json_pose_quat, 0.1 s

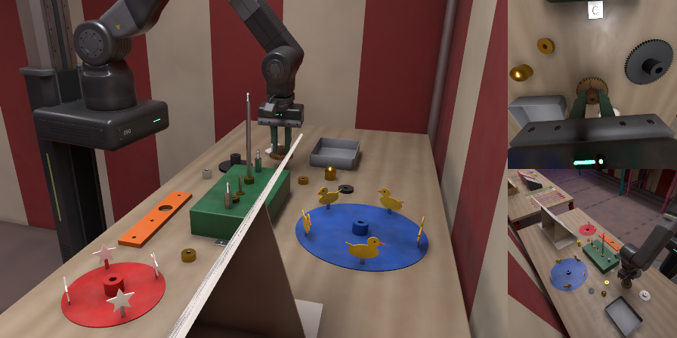R 565 73 56, -3 14 -99, -98 -18 0, 22. Base. Camera 959 -911 426, -40 83 -38, 90 43 -1
{"arm": {"position": [0.565, 0.073, 0.056], "rotation": [0.046, -0.765, 0.640, 0.057], "gripper": 0.022}, "base": [0.000, 0.000, 0.000]}

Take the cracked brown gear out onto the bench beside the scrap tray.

{"arm": {"position": [0.563, 0.074, 0.032], "rotation": [0.044, -0.759, 0.648, 0.052], "gripper": 0.012}}
